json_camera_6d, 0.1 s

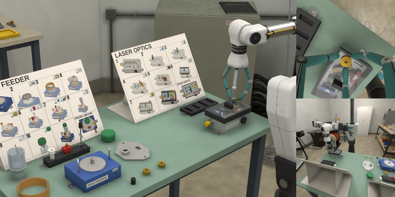R 357 -1 2038, -1 91 42, 70 31 -65, 33, tips 0 -23 199, 20 11 199, -20 11 200. Base. Camera 946, 1 -91 -42
{"arm": {"position": [0.357, -0.001, 2.038], "rotation": [0.717, -0.288, 0.635, 0.697, 0.312, -0.646], "gripper": 0.033, "thumb": [0.000, -0.023, 0.199], "index": [0.020, 0.011, 0.199], "middle": [-0.020, 0.011, 0.200]}, "base": [0.000, 0.000, 0.000]}

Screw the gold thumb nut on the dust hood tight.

{"arm": {"position": [0.357, 0.000, 2.039], "rotation": [0.188, -0.414, 0.891, 0.982, 0.090, -0.165], "gripper": 0.033, "thumb": [0.000, -0.023, 0.199], "index": [0.020, 0.011, 0.199], "middle": [-0.020, 0.011, 0.200]}, "base": [0.000, 0.000, 0.000]}
